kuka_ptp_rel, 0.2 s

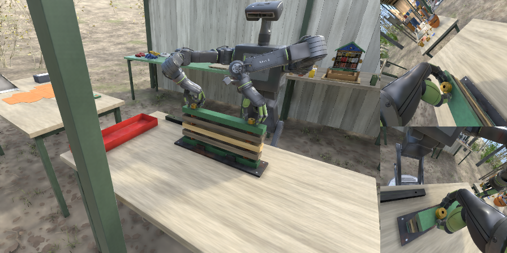R joints 94 27 -93 58 131 -98 -98, 510 -143 1015, -2 1 -100, -68 73 2, 36, tips 14 21 124, 23 72 125, 6 72 125, -10 40 66, -22 39 59. L joints 112 18 -116 89 92 -104 147, 506 159 1014, 0 0 -100, -11 -99 0, 37, tips 15 -21 124, 24 -73 125, 6 -73 125, -10 -40 66, -22 -39 59. Torso joints 426. Base. Camera 1325 435 1399, -72 -53 -45, -59 81 0

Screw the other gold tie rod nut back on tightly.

R: PTP_REL {A1 -0.19, A2 -3.60, A3 0.05, A4 -4.42, A5 -1.50, A6 -6.09, A7 -8.86}
R: GRIP(34.9)
R: SET_thumb({thumb_x 0.5, thumb_y 2.3, thumb_z 0.0})
R: SET_index({index_x 0.1, index_y -2.4, index_z 0.0})
R: SET_middle({middle_x 0.0, middle_y -2.0, middle_z 0.0})
L: PTP_REL {A1 0.18, A2 -2.53, A3 -1.91, A4 -5.07, A5 5.68, A6 -1.37, A7 5.85}
L: GRIP(34.6)
L: SET_thumb({thumb_x -0.1, thumb_y -2.5, thumb_z 0.0})
L: SET_index({index_x 0.0, index_y 4.4, index_z 0.0})
L: SET_middle({middle_x 0.5, middle_y 2.4, middle_z 0.0})
